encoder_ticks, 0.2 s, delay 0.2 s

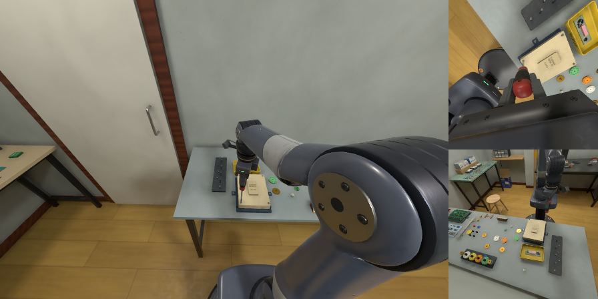R joints -14 12 96 0 72 -58, 411 83 1031, 1 0 -100, 95 -31 1, 31. Torso joints 469. Base. Camera 26 155 1504, 77 1 -64, 2 -100 0
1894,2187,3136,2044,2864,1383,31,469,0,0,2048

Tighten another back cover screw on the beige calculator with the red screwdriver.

1896,2184,3143,2045,2857,862,21,469,0,0,2048
